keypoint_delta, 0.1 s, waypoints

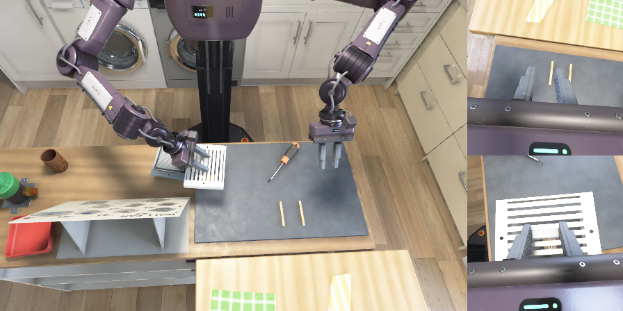R -57 852 448, 64 76 -3, -5 -1 -100, 39. L 304 732 388, 8 76 -64, -99 1 -11, 28. Base. Camera 1000, 4 87 49, 100 -4 0

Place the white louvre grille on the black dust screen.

R429489528501500486498501505 L501500500 B500500500
